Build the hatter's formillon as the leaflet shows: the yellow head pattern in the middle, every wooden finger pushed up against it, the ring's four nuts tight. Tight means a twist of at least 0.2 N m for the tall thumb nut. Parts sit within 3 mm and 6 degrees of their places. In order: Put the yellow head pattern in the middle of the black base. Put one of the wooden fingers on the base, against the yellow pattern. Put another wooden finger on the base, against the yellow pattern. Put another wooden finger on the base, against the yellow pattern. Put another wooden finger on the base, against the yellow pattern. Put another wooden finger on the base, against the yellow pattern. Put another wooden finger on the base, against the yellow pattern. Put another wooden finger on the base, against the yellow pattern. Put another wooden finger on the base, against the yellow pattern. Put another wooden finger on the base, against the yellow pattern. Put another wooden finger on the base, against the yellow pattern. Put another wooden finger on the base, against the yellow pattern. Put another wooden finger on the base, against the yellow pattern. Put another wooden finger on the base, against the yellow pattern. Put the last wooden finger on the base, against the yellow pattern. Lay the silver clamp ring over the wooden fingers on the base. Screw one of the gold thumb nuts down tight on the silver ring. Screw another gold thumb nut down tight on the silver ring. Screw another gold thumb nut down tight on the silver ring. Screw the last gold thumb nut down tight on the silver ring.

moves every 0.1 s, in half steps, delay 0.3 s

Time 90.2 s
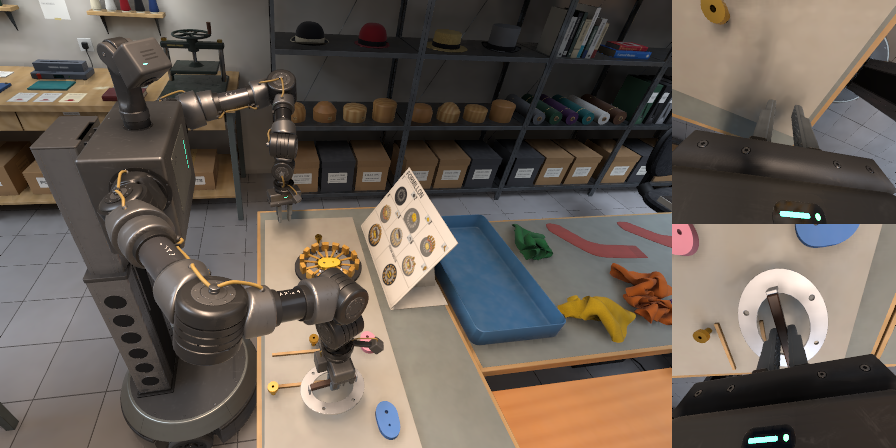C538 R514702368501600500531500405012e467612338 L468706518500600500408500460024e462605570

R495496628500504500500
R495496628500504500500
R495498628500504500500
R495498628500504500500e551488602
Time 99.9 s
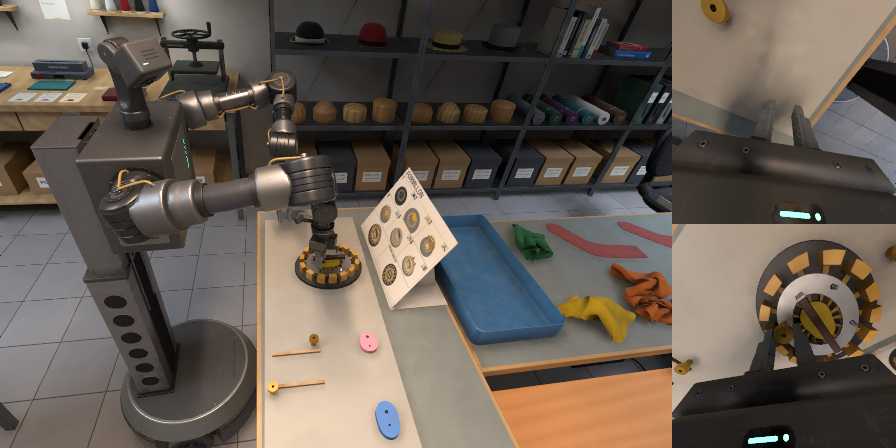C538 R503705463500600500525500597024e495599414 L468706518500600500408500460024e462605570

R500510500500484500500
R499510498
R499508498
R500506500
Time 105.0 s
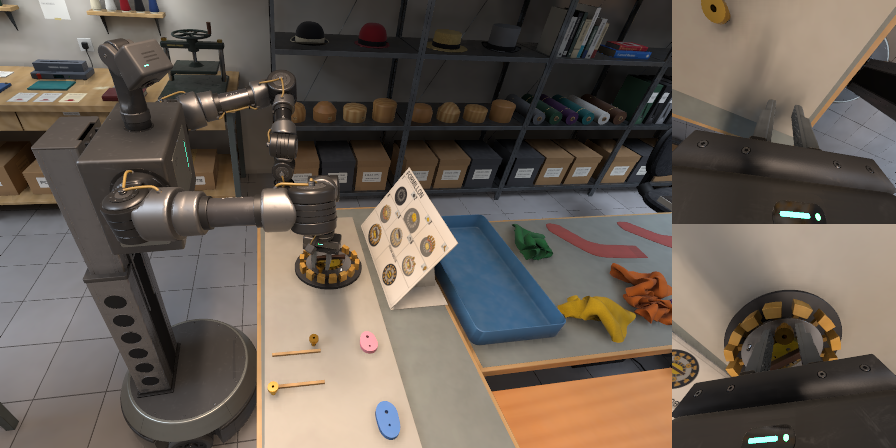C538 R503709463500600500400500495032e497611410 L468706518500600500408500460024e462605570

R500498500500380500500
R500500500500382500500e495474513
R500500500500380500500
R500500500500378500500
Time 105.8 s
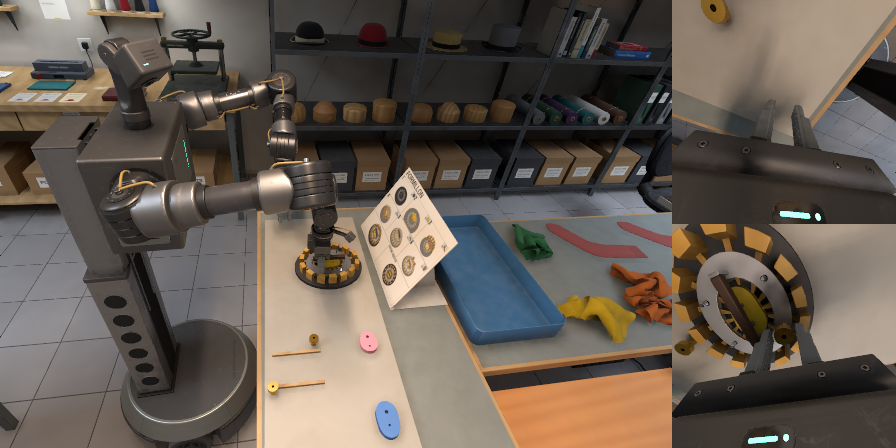C538 R503709463500600499527499404032e495602415 L468706519500600500408500460024e462605570

R500500500500380500500e502504490
R498500501500378500500
R499500498501380502500e500498496
R500498500501380502500e500498496
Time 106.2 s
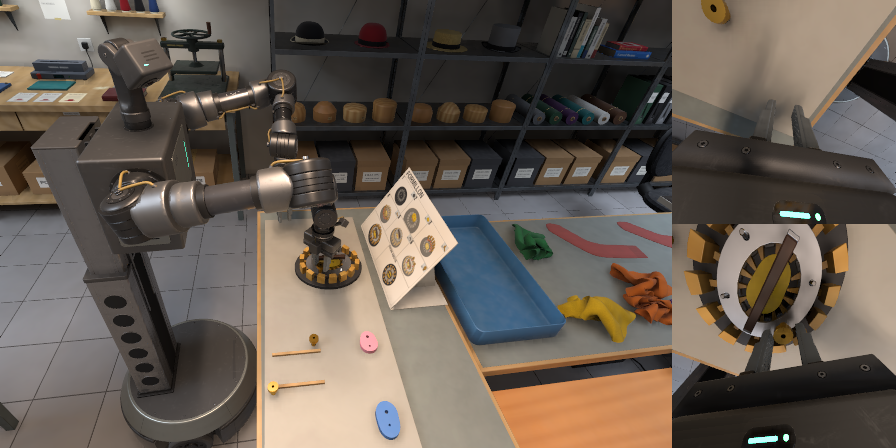C538 R503709463501600500596499472032e495602415 L468706519500600500408500460024e462605570

R500500500500380500500e501504497
R500500500500380500500e500500500
R500500500500396500487
R500500500500478500500
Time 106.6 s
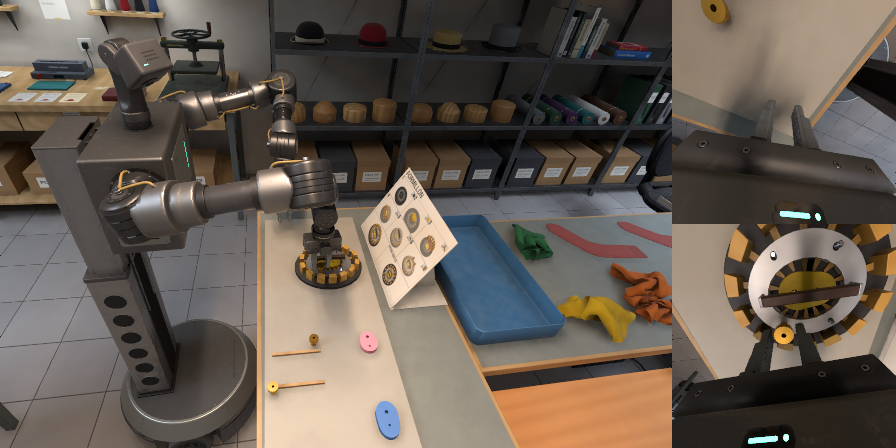C538 R503709463500600500582500557032e495602414 L468706518500600500408500460024e462605570

R498500501500568500500
R498500501500612500500
R498500501500620500500
R498500501500624500492
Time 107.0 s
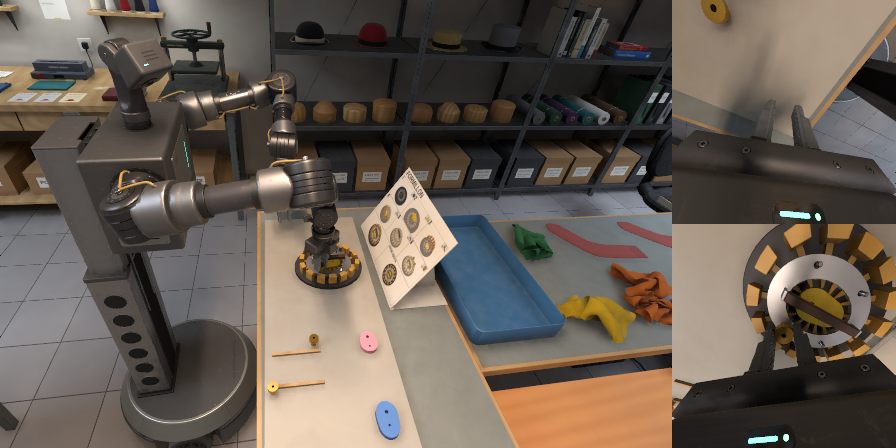C538 R504709463500600500577500563025e495603414 L468706519500600500408500460024e462605570

R500500500500622500500
R500500500500620500500e503520492
R500500500502620499500
R501500502502620499500
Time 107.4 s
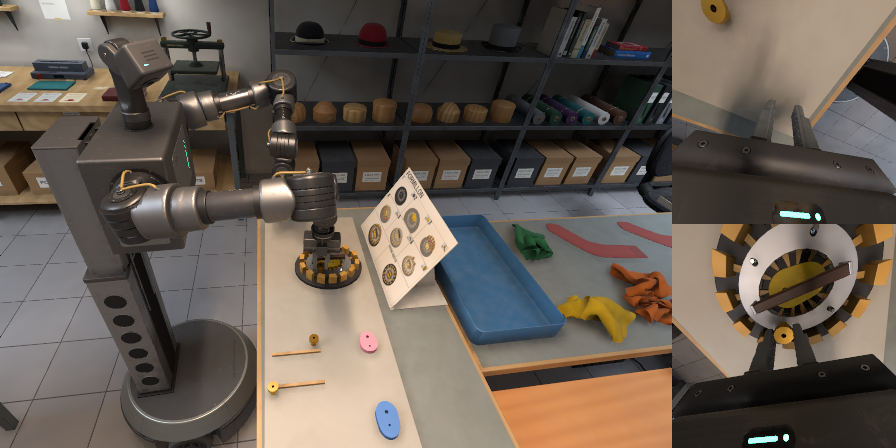C538 R503709463500600500598500479025e496608411 L468706518500600500408500460024e462605570

R500500500500622500500
R500500500500622500500
R502500499500620500500e501510497
R502500499500620500500e500494500
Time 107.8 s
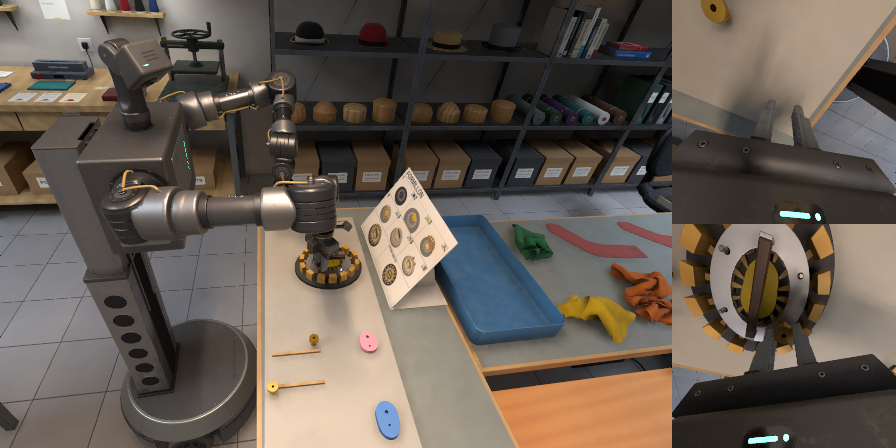C538 R503709463500600500545500410025e497613409 L468706518500600500408500460024e462605570

R502500499500622500500
R502500499500622500500e499492503
R502500499500622500500
R502500499500620500500e500500500
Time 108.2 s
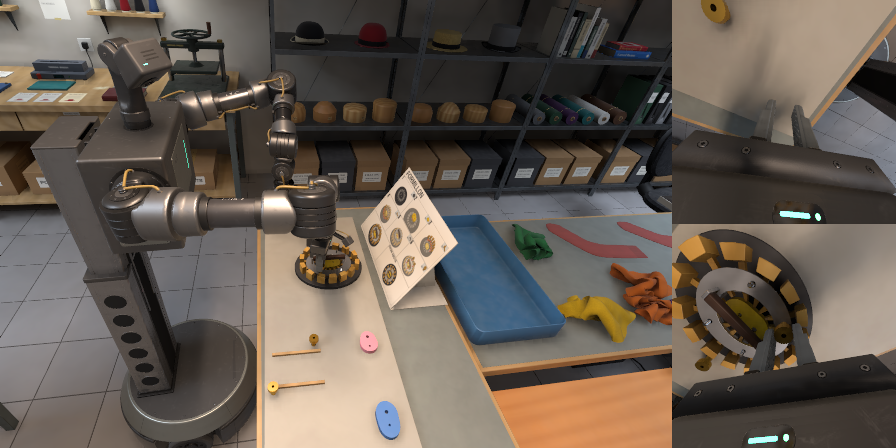C538 R503709463500600500448500415025e497615408 L468706519500600500408500460024e462605570

R501500497498620501500e500496500
R501500497498618501500
R499500498498620501500e500498504
R499500498500620500500e500498500
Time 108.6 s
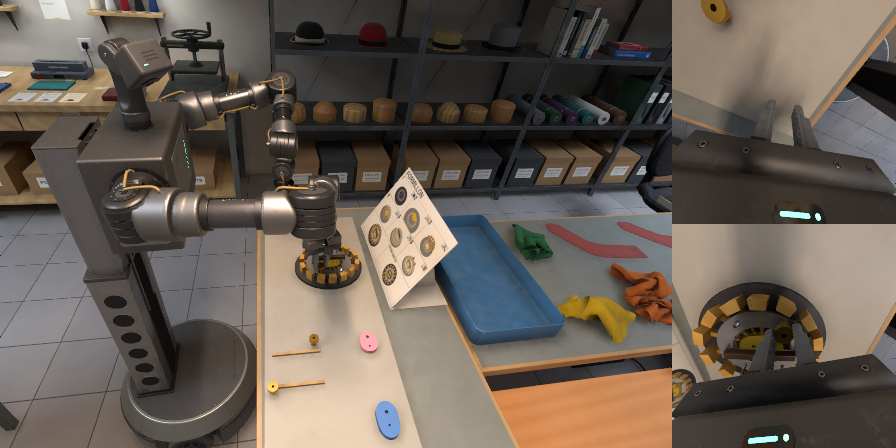C538 R503709463500600500403500476025e497614408 L468706519500600500408500460024e462605570

R499500498500620500500 L499500498
R499500498500622500500e499498503
R499500498500614500500
R499500498500570500500
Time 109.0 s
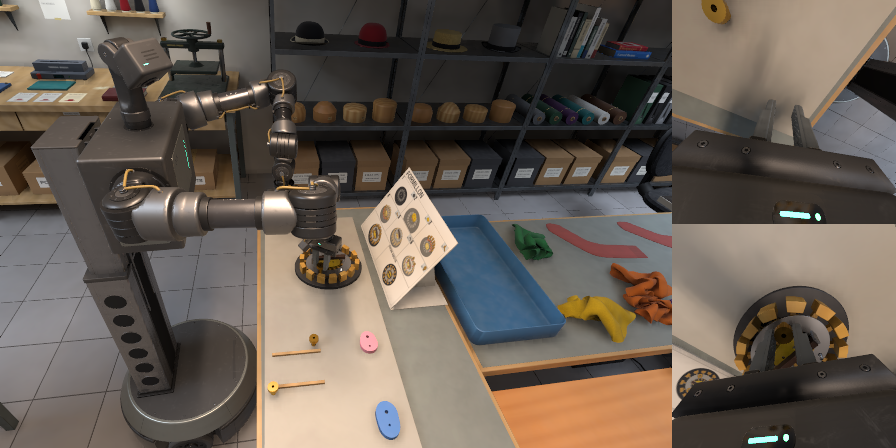C538 R503709463500600500421500561025e497616408 L468706519500600500408500460024e462605570

R499500498500526500500
hold
hold
R499500498500450500510e499484503
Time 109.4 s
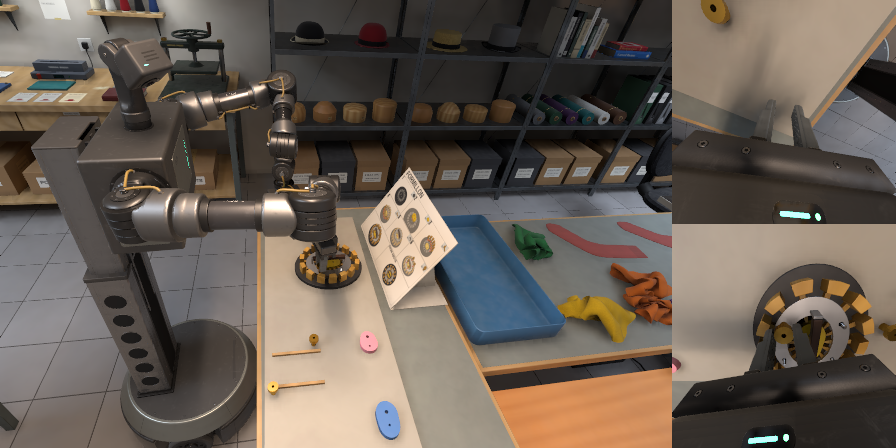C538 R504709463500600500464500593025e497616408 L468706518500600500408500460024e462605570

R499500498500400500507
R498500501500380500500
R499498503500378500500e497474512
R500500500498380501500
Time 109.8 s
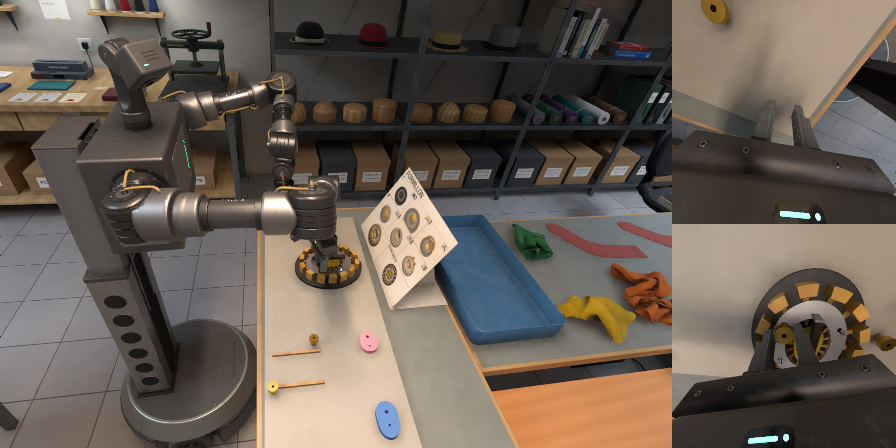C538 R504709463500600500434500575035e497614408 L468706518500600500408500460024e462605570

R500498500500378500500
R500500500500380500500e496474511
R500498500500380500500
R497500499500378500500
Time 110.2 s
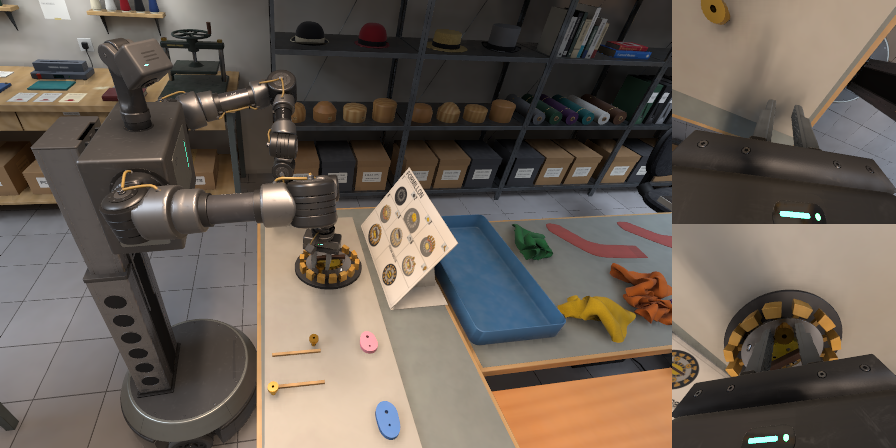C538 R503709463500600500400500495032e496609411 L468706518500600500408500460024e462605570

R498500501500380500500e494474516
R500500500500380500500
R502498499500380500500e498490501
R500498500500378500500
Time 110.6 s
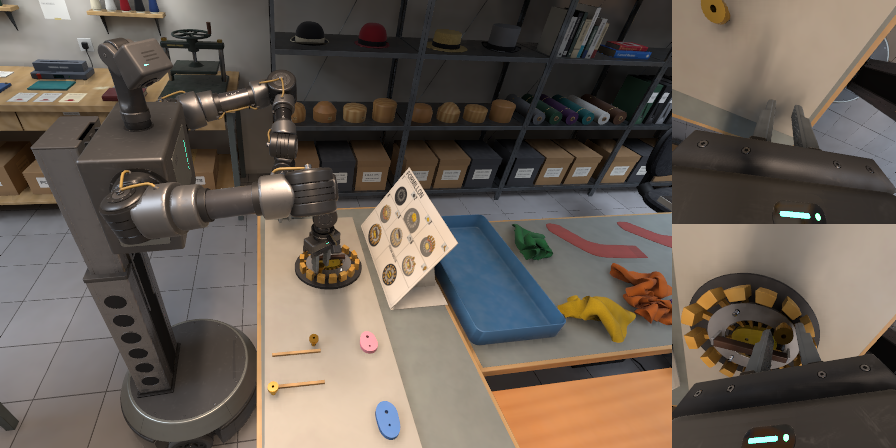C538 R503709463500600500442500418032e495604414 L468706518500600500408500460024e462605570

R500500500500380500500e501502497
R500500500500378500500
R500500500500378500500e501502493
R498498501500380500500
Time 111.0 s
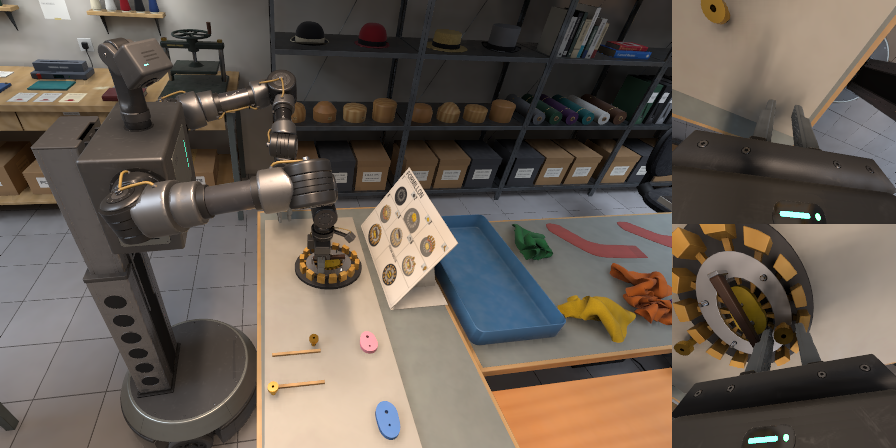C538 R503709463500600500527499404032e495602415 L468706518500600500408500460024e462605570

R500500500500380500500e501502493
R500500500500380500500
R500500500500380500500e501502497
R500498500500378500500
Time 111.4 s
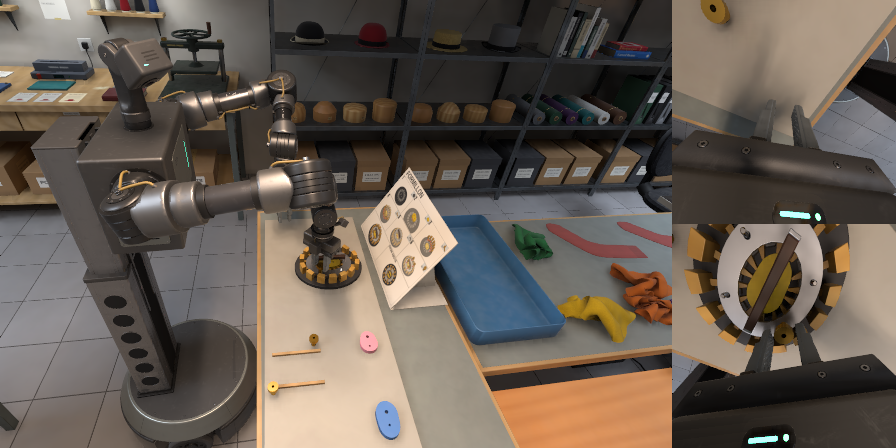C538 R503709463501600500592499461032e495602415 L468706518500600500408500460024e462605570

R500500500500380500500e501502497
R500500500500380500500e501504497
R499500498500396500487
R500500500500478500500
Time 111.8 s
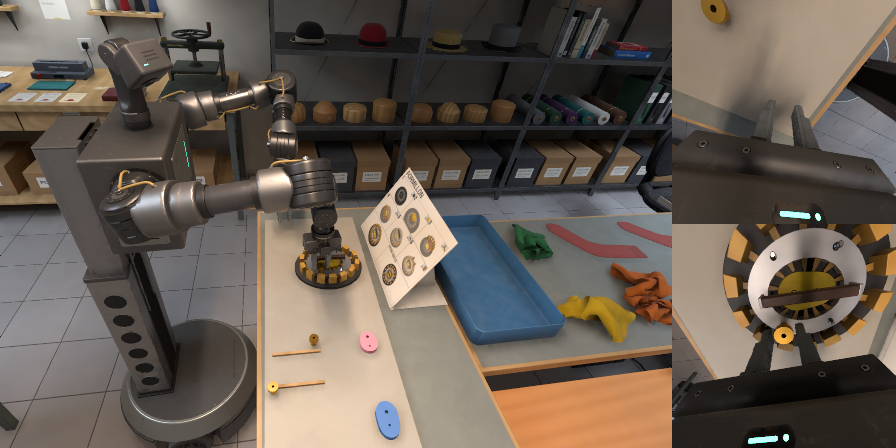C538 R503709463501600500588499548032e495602415 L468706518500600500408500460024e462605570

R500500500500568500500
R500500500501612502500
R500500500501622502500
R500500500500622500500
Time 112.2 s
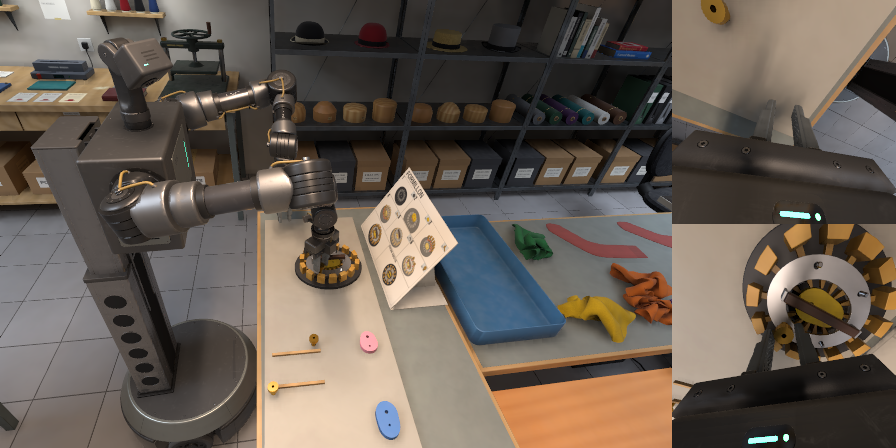C538 R503709463500600500577499564025e495603414 L468706518500600500408500460024e462605570

R500500500500622500492e503518492
R500500500500620500500
R500500500500620500500
R500500500500622500500
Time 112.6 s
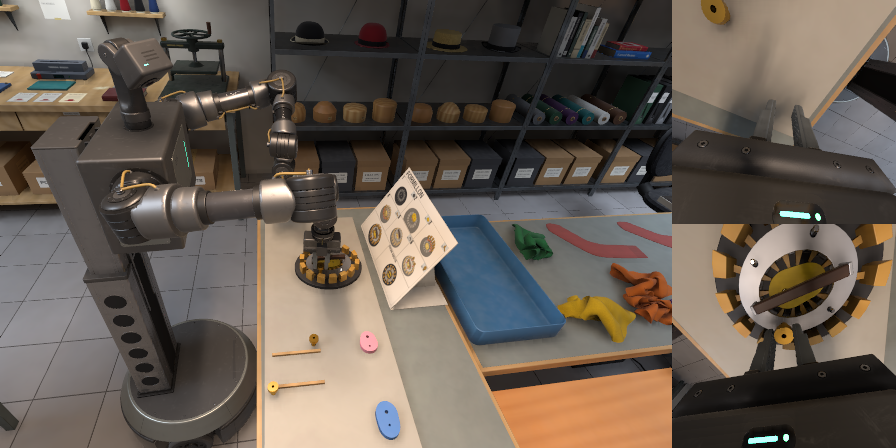C538 R503709463500600500595500469024e496608411 L468706518500600500408500460024e462605570

R500500500500620500500
R500500500500620500500
R500500500500620500500e501512497
R500500500500620500500e500494500
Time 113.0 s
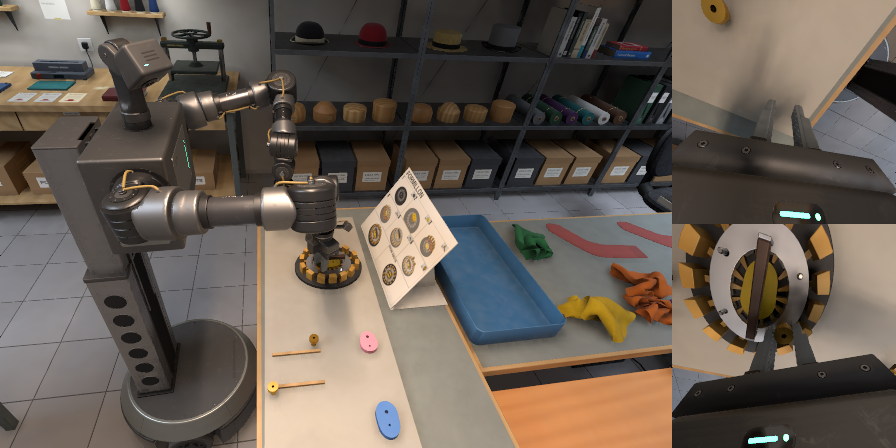C538 R503709463500600500545500411024e497613409 L468706518500600500408500460024e462605570

R500500500500620500500
R500500500500622500500e500496500
R500500500500622500500
R500500500500620500500e500498500
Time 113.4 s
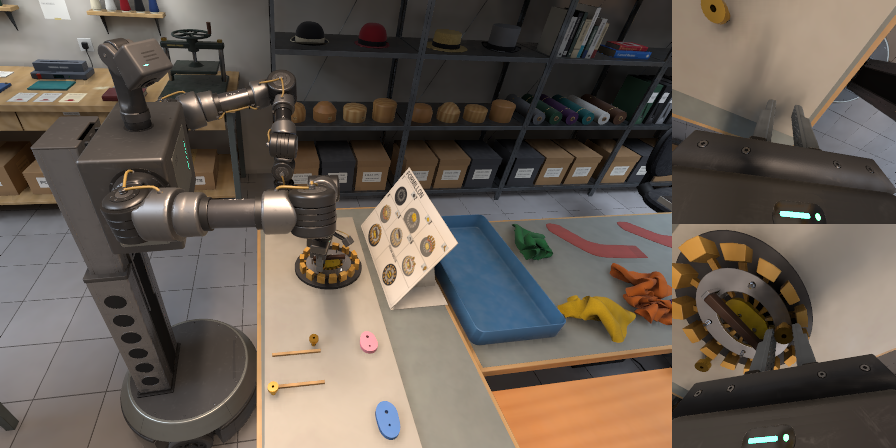C538 R503709463500600500448500414024e497615408 L468706518500600500408500460024e462605570

R500500500500622500500e500494500
R500500500500622500500
R500500500500620500500e500500500
R500500500500620500500e500496500
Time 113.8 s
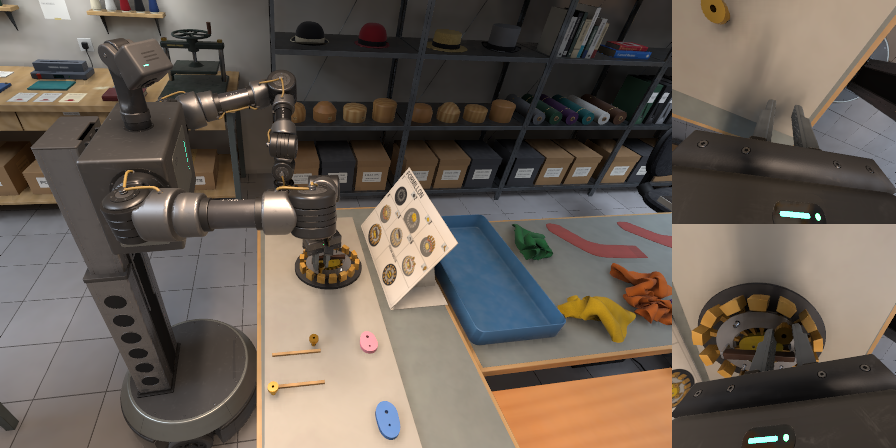C538 R503709463500600500403500477024e497614409 L468706518500600500408500460024e462605570

R500500500500620500500e500502500
R500500500500622500500e500500500
R500500500500612500500
R500500500500570500500
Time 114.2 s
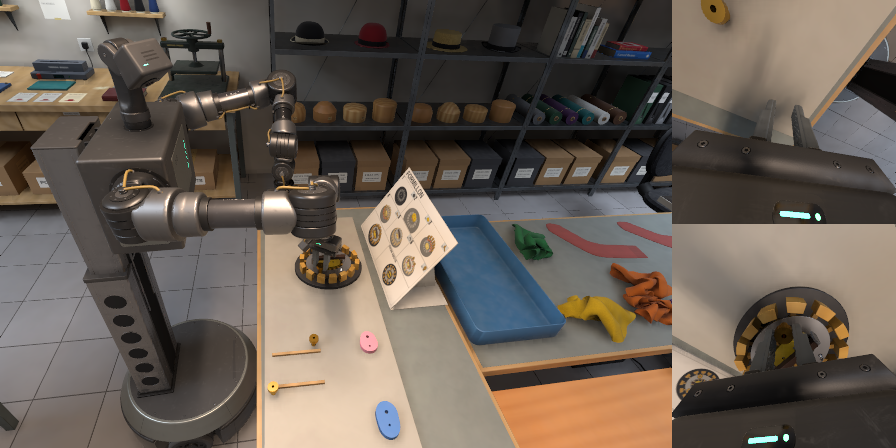C538 R503709463500600500421500561024e497615408 L468706518500600500408500460024e462605570

R500500500500526500500
hold
hold
R500500500500450500510e499482503
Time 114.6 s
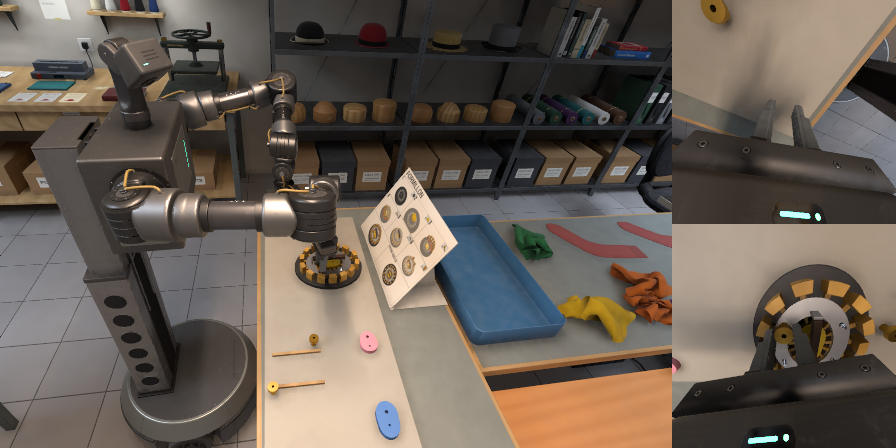C538 R503709463500600500464500593024e497616408 L468706518500600500408500460024e462605570

R500500500500402500508
R500500500500382500500
R500500500500382500500e498476510
R499500498500382500500
